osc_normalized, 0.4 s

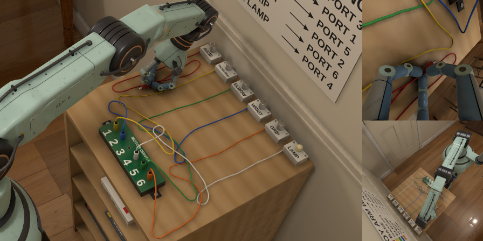R 505 209 5, -54 -1 -84, -43 86 27, 7, tips 0 -9 133, 13 8 131, -8 6 132. Base. Camera -102 -643 1249, 40 45 -80, 84 -54 11

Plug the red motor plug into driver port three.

[-0.004, 0.003, 0.056, 0.000, 0.000, 0.000, 1.00, 0.000, 0.000, 0.000, 0.000, 0.000, 0.000, 0.000, 0.000, 0.000, 0.000, 0.000, 0.000]
